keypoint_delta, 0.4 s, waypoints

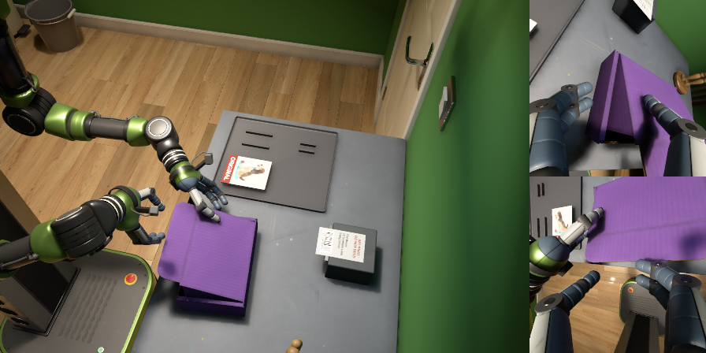R -240 887 534, 38 88 27, -6 32 -95, 48, tips 0 -33 145, 12 32 146, -12 32 147. L -116 969 618, 64 65 -42, -3 -52 -85, 67, tips 0 42 146, 12 -42 147, -12 -42 147. Base. Camera 1062, 0 80 60, 100 0 0

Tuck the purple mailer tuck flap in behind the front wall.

R519522500478506504484504513t500499500i500500500m500500500 L507483502498491483500510514t500511499i500494500m500494500 B500500500
